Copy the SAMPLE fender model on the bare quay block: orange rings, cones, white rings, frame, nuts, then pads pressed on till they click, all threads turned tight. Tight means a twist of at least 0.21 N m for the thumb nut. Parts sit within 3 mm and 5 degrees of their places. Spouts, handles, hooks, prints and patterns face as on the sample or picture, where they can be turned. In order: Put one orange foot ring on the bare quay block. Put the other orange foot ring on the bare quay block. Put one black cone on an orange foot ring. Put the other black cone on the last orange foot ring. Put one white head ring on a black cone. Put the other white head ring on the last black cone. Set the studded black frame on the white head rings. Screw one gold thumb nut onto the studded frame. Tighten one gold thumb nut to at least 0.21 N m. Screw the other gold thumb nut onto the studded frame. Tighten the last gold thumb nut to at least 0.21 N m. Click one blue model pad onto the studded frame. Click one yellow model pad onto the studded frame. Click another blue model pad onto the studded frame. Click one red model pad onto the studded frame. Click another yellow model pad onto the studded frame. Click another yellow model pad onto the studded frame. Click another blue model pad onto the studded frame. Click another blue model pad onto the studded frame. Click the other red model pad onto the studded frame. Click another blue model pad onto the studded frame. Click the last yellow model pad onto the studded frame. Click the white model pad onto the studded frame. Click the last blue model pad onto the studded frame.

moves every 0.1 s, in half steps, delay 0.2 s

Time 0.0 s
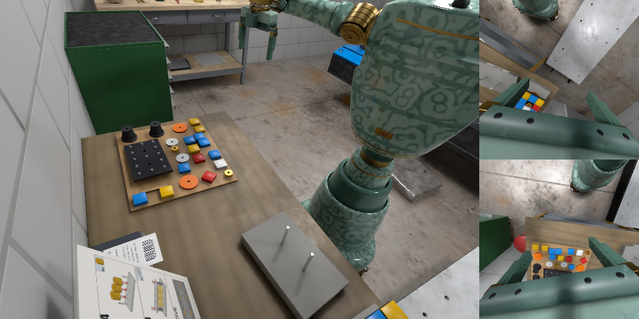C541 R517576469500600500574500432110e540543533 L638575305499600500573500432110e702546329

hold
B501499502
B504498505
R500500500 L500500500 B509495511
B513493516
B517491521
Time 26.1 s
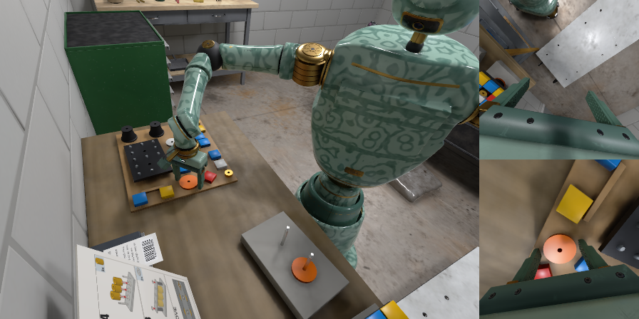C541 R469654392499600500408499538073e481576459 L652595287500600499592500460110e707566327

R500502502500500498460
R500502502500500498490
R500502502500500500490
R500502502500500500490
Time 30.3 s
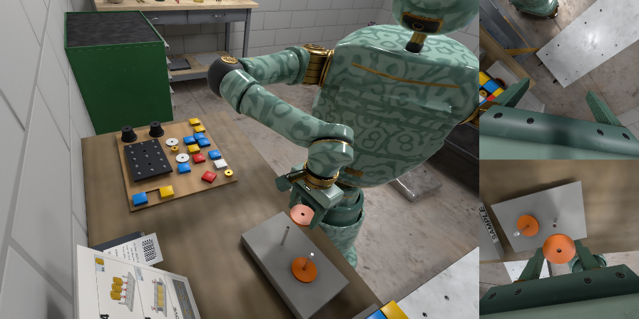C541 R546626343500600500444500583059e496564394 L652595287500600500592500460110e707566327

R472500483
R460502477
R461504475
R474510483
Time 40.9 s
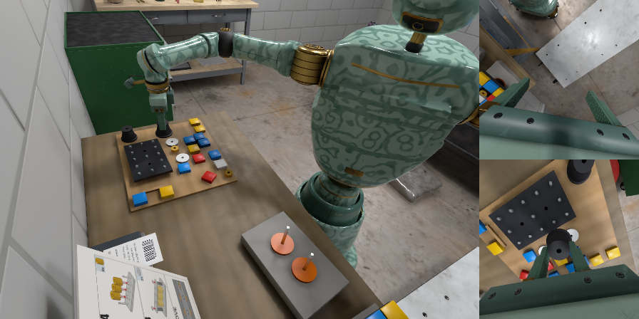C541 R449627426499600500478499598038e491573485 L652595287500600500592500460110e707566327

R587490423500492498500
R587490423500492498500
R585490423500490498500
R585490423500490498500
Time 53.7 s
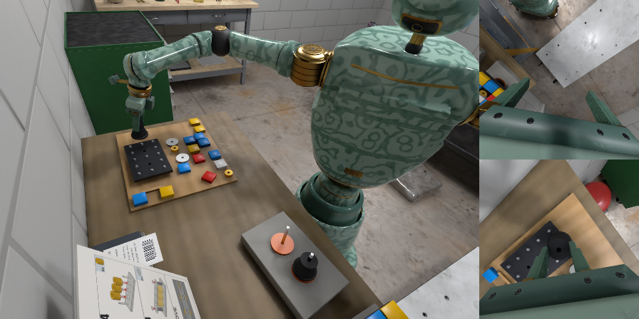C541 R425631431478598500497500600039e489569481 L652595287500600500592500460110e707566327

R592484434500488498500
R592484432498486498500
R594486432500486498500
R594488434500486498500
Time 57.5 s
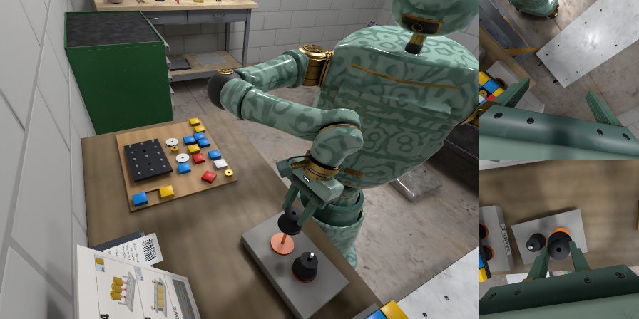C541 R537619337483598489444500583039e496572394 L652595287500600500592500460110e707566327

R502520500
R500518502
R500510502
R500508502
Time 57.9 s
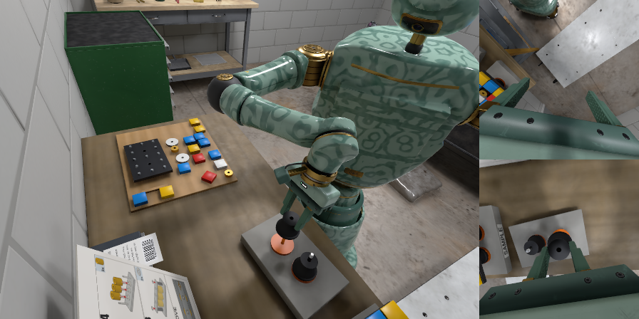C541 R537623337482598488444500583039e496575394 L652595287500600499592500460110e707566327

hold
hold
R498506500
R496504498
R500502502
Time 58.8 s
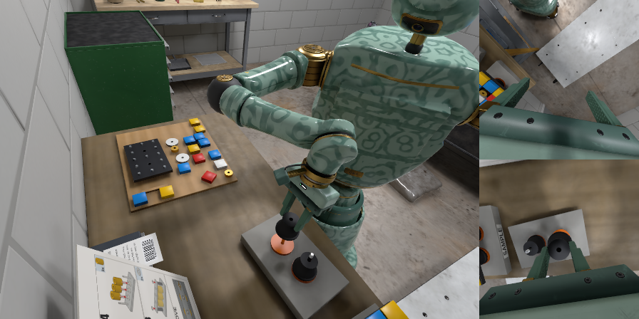C541 R537623337482598488444500583039e496575394 L652595287500600500592500460110e707566327

R496498504
hold
R502498500
hold
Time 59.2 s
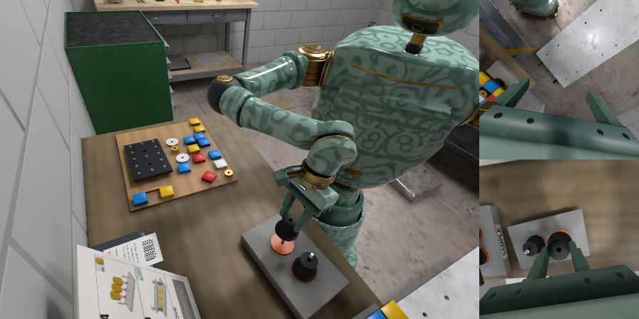C541 R537624337483598488444500583039e495575394 L652595287500600500592500460110e707566327

hold
hold
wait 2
R500508500
R500522500
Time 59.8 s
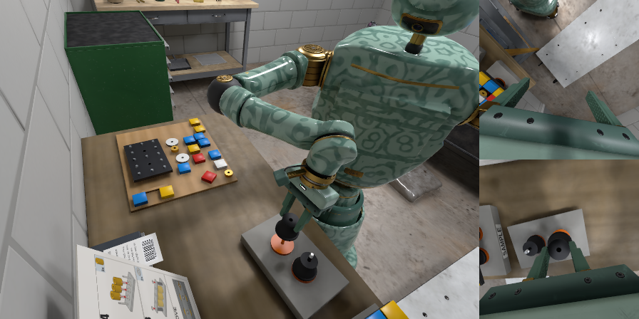C541 R537624337482598488444500583039e496575394 L652595287500600500592500460110e707566327

R500536500
R500546500
R500546500
R500540500
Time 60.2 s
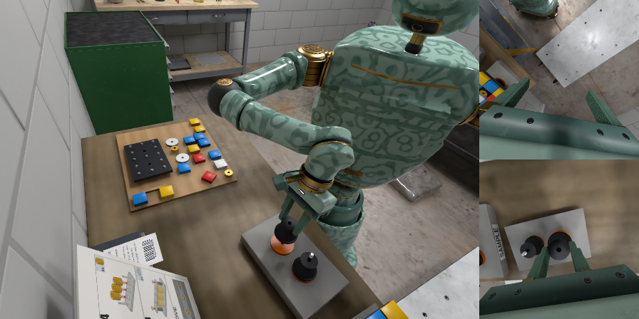C541 R537631337482598488444500583039e496580394 L652595287500600499592500460110e707566327

R500530500
R500520500
R500510500
hold
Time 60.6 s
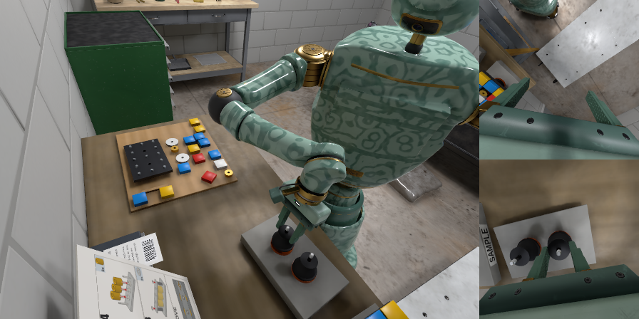C541 R537638337482598488444500583039e497585395 L652595287500600499592500460110e707566327

hold
R500502500500500500511
hold
hold
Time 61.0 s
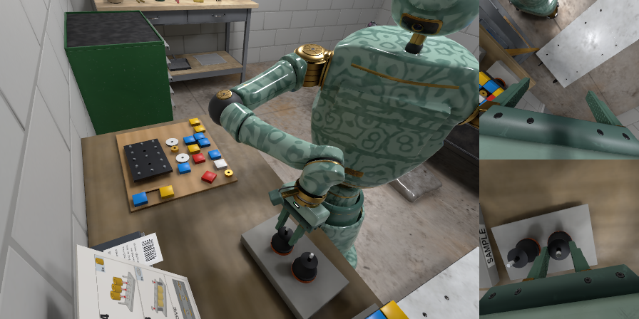C541 R537638337482598488444500583041e497585395 L652595287500600499592500460110e707566327

hold
hold
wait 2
R500482500
R500464502
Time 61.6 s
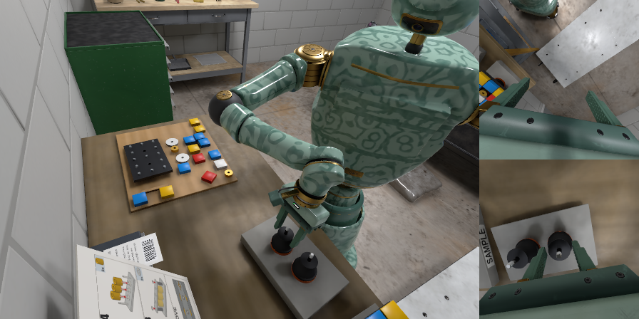C541 R537639337482598488444500583050e497585395 L652595287500600500592500460110e707566327

R500442504
R495430509
R470444535502504500500
R445470562502508498508e454484565
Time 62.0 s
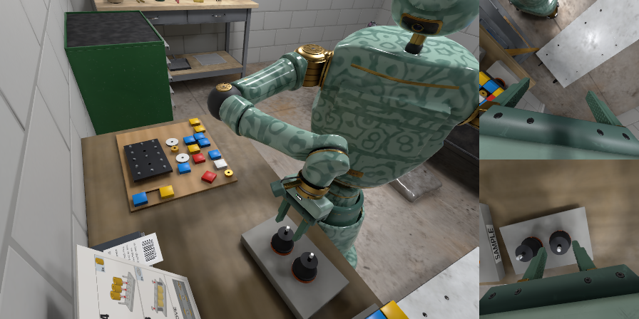C541 R536626338482598488445500583050e495578395 L652595287500600500592500460110e707566327

R431492579502512496500
R426506582502518496500
R426516582502520496500
R428520582505520494500
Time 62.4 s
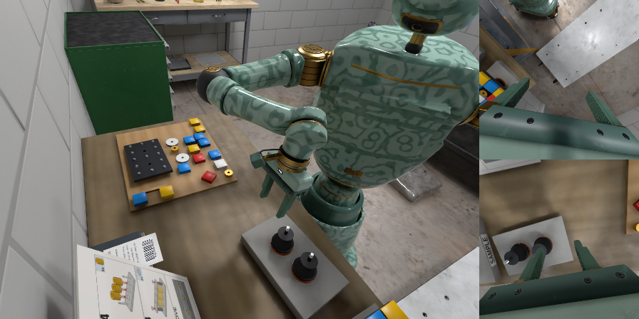C541 R523624353483598490452500588058e485575412 L652595287500600500592500460110e707566327

R428518582505520494500
R428518582503522494500
R428518582502522496500
R428518580502520496500
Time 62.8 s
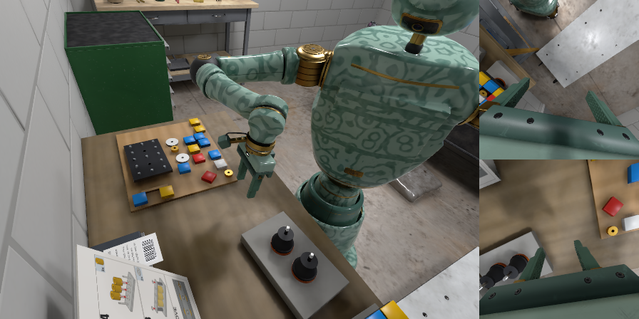C541 R508628370486599495466501594058e479576435 L652595287500600500592500460110e707566327

R430518581503520494500
R430518581503520494500
R430516581500522496500
R428516580500522496500
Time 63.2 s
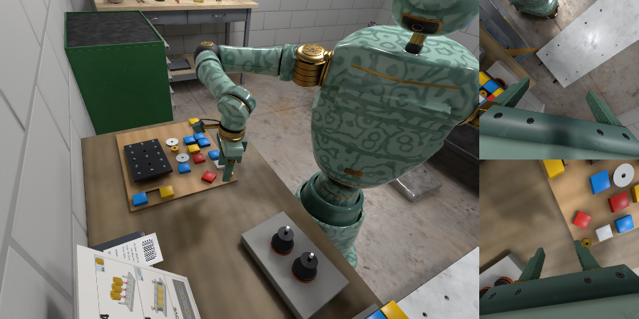C541 R491633390490599498482500598058e480574458 L652595287500600500592500460110e707566327

R428518580501520494500
R430518581501520494500
R431516579500520496500
R431516579500520496500e528490554
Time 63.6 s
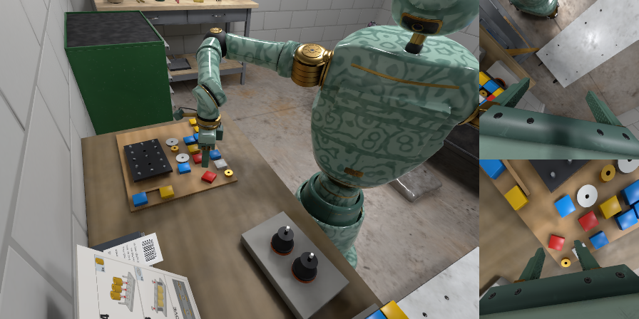C541 R478636405494600499496501600058e486569476 L652595287500600500592500460110e707566327

R429518578501520494500
R429518578501522494500
R430518581500520496500
R433516577498518498500
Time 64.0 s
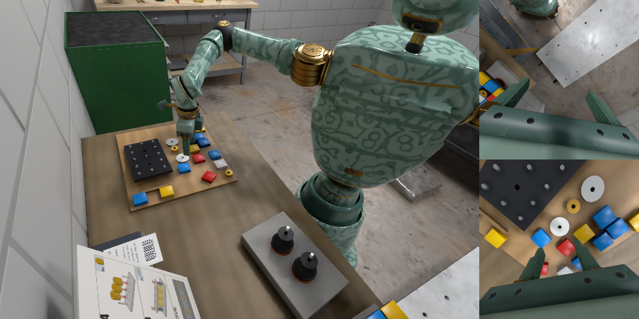C541 R462640422498600500512500599058e491566485 L652595287500600499592500460110e707566327

R438514569498512498500
R447512560500508498500
R461508544
R475504527e502506502
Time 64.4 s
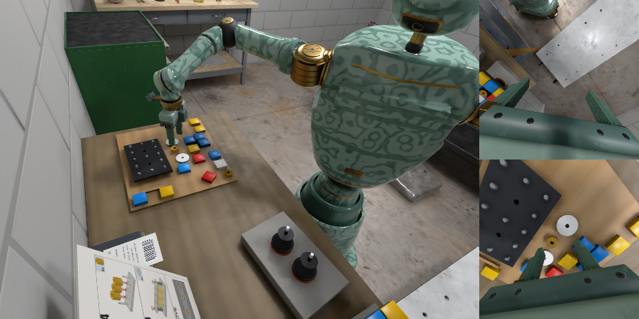C541 R449643437500600499521500598058e494565489 L652595287500600499592500460110e707566327

R488502513e502508502
R495500506
hold
hold
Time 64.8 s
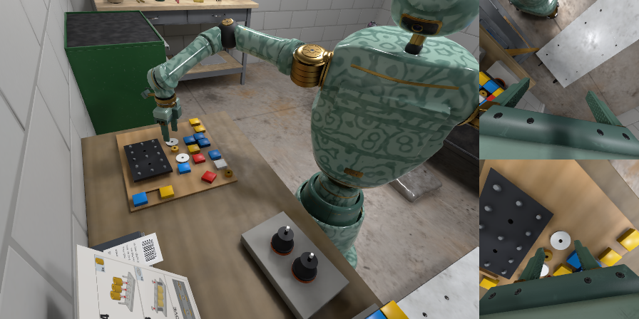C541 R446644441500600500522500598058e494566489 L652595287500600499592500460110e707566327

hold
R504512502
R506524505
R504530502
R500532500
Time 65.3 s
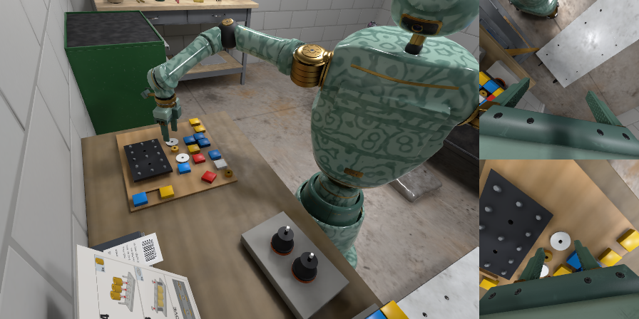C541 R446647442500600500522500598058e494567489 L652595287500600499592500460110e707566327

R500530500
R500524500
R500512502
hold
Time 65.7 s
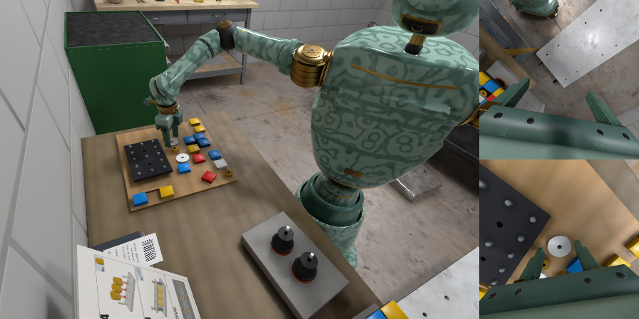C541 R446653441500600500522500598058e492568487 L652595287500600500592500460110e707566327

hold
R502500500500500500460
R500500500500500500460
R500498500500500500460
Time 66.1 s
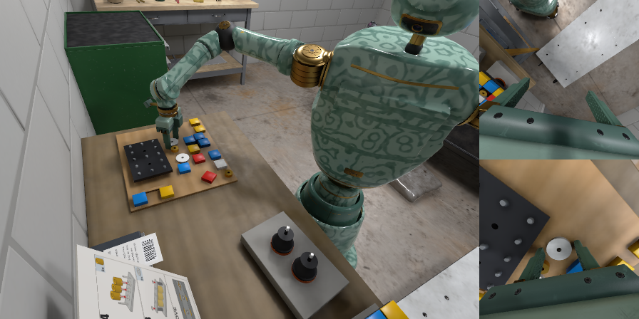C541 R446654442500600500522500598058e492568487 L652595287500600499592500460110e707566327

R500498500500500500490
R500500500500500500490
R500500500500500502490
hold
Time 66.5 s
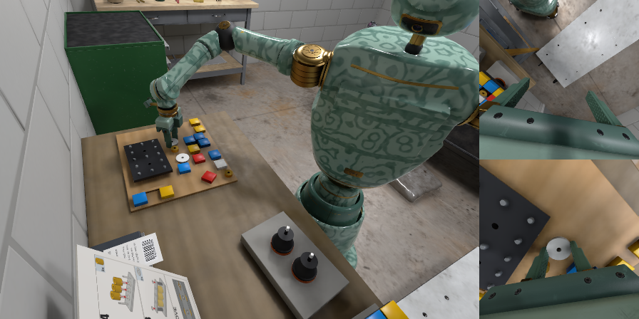C541 R446654442500600500522500598042e492568487 L652595287500600499592500460110e707566327

R502498502500500500500
hold
hold
R500500500
hold
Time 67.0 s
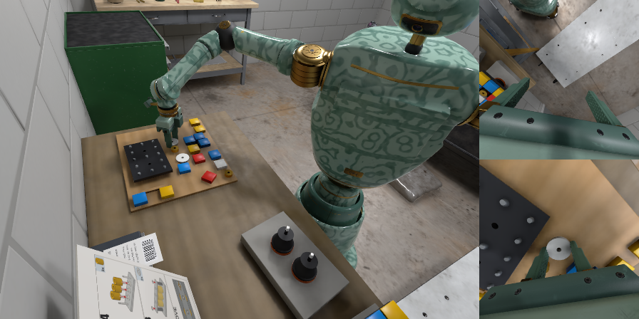C541 R446654442500600500522500598042e493567487 L652595287500600499592500460110e707566327

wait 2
R500482500
R502464498
R515448488
R532438469500496500500
R550442449500492500500e505496507
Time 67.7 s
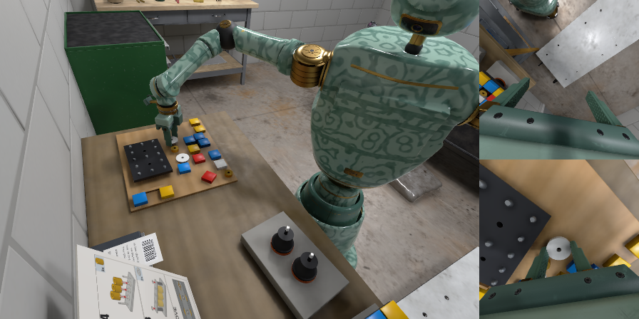C541 R447649441500600500522500598042e494566489 L652595287500600499592500460110e707566327

R564454433500488498500
R573466424500484498500
R577476420500482498500
R579482420500482498500
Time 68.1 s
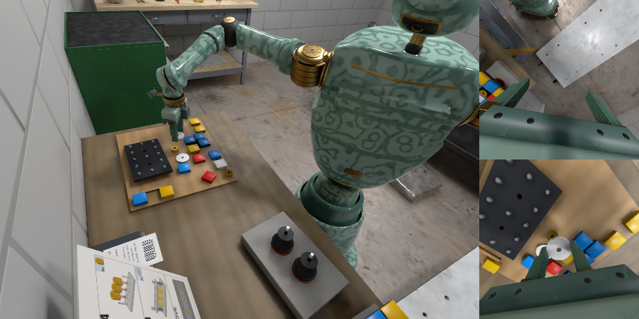C541 R460637427499600500513500599042e494565488 L652595287500600499592500460110e707566327

R579486420500482498500
R577488420500482500500
R578488418498482500500
R578486418498482500500
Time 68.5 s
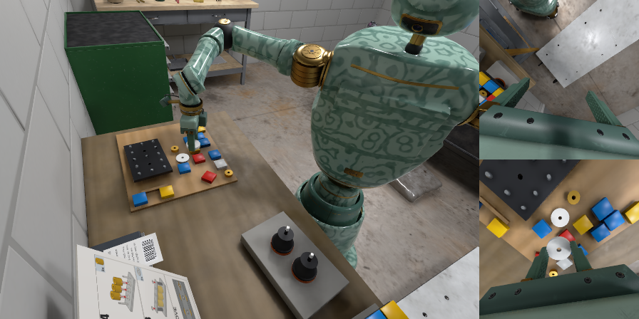C541 R476633410499600500500500600042e488567479 L652595287500600499592500460110e707566327

R577486420500482498500
R577486420500482498500
R577486420500482500500e477528401
R577486420500482500500e481520397
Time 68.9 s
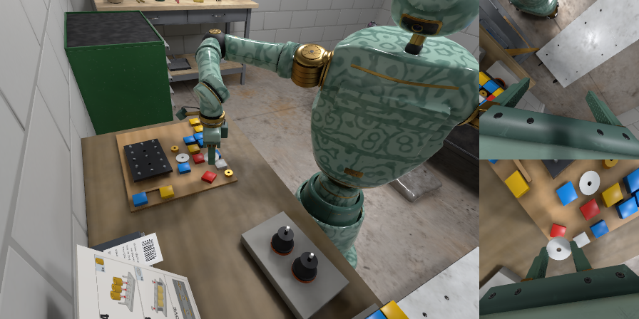C541 R491631394500600500488500599042e481573463 L652595287500600499592500460110e707566327

R577486420498482500500
R577486420498482500500
R577486420500482500500
R577486420500482500500
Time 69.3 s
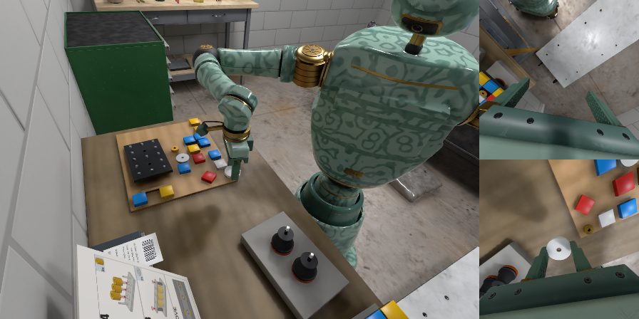C541 R507628377500600500475500597042e479577439 L652595287500600499592500460110e707567327

R577486420498482500500
R577486420498482500500
R577486420500482500500
R577486420500482500500
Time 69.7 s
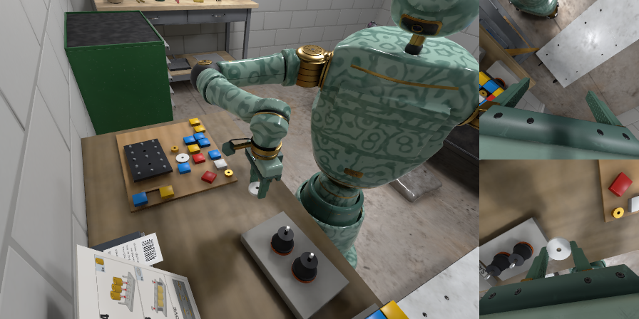C541 R524626359499600500462500593042e484578414 L652595287500600499592500460110e707567327

R577488422498482498500
R577488422498484498500
R575490422498486500500
R569496427498488500500
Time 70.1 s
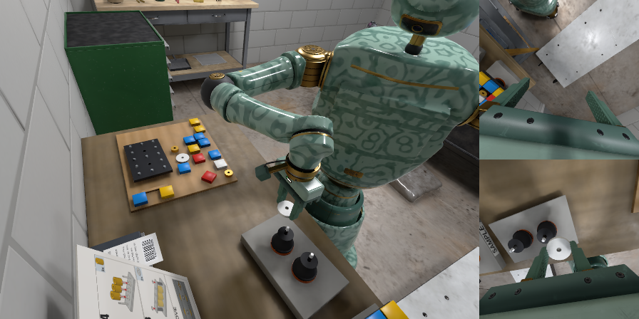C541 R542623340500600501449499586042e496576393 L652595287500600499592500460110e707567327

R559504440
R539514460
R519518478
R507514491
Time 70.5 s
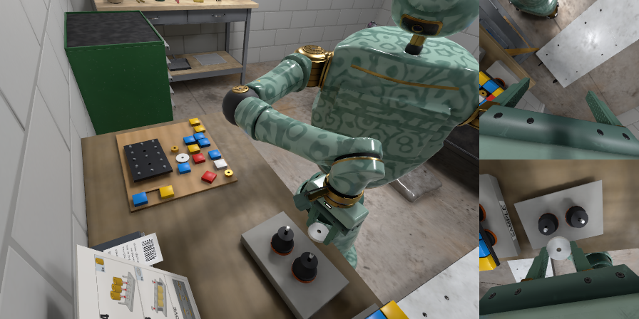C541 R555624326499600501445499583042e509577380 L652595287500600499592500460110e707567327

hold
hold
hold
hold
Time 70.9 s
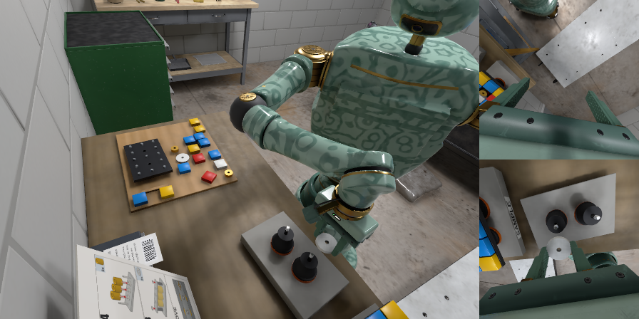C541 R556626325500600500445500583042e510578380 L652595287500600500592500460110e707567327

R498498502500498500500
R496498500
R487498492
R476500485
R466504480
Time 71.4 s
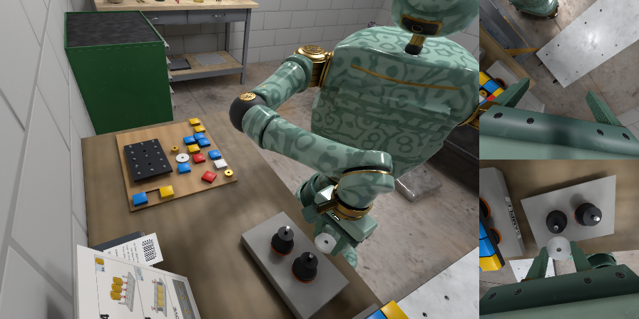C541 R555626324500600500444500583042e510578380 L652595287500600500592500460110e707567327

R466508480
R477512487
R492516497
R500518502
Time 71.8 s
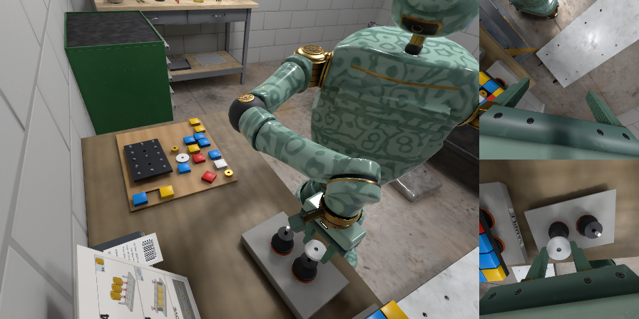C541 R548627321500600500444500583042e510580380 L652595287500600500592500460110e707567327

R502518502
R500518500
R500518500
R500512502
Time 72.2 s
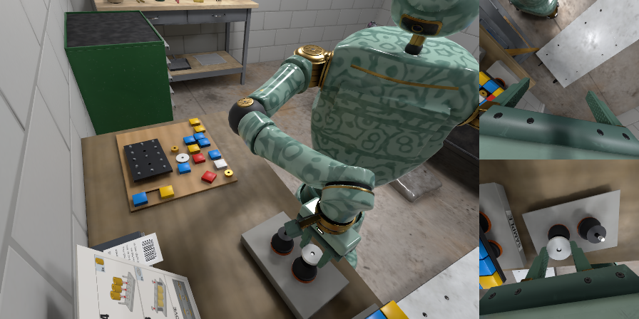C541 R548632321500600500444500583042e510583381 L652595287500600500592500460110e707567327

hold
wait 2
R498506500
R496504498
R500502500
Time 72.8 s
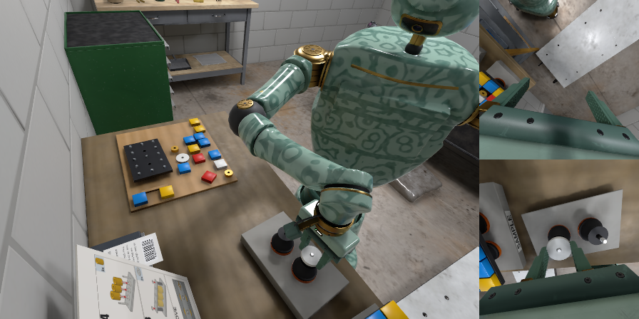C541 R548632321500600500444500583042e510583381 L652595287500600499592500460110e707567327

R504502502
R504502500
R502502498
R498502500
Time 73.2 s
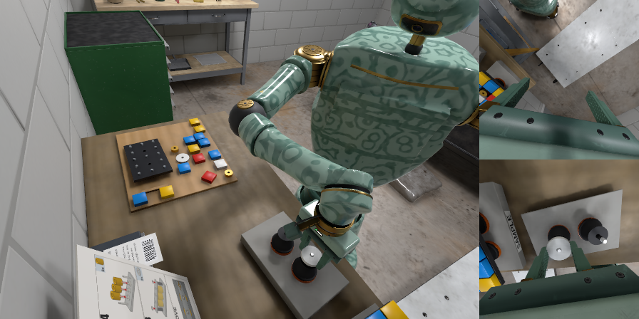C541 R548632321499600500444500583042e510583381 L652595287500600500592500460110e707567327

R496502504
hold
R500502500
hold
